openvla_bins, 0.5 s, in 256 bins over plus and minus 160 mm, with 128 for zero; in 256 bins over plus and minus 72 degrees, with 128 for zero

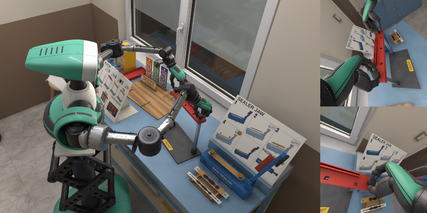R 213 45 1462, -5 74 67, 98 -11 19, 21, tips 14 28 124, 24 65 126, 6 64 125, -9 41 57, -21 40 52. L 95 -106 1625, -5 74 67, -81 -42 42, 21, tips 15 -29 124, 23 -66 125, 6 -63 124, -9 -41 58, -21 -40 53. Base. Camera 1317, 4 -75 -66

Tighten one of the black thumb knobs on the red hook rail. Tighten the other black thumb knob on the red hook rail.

128 128 128 124 201 193 17 128 128 128 128 128 128 128 128 128 127 129 128 128 129 127 128 128 128 123 202 193 17 128 128 128 128 128 128 128 128 128 128 126 127 128 127 127 128 128 128
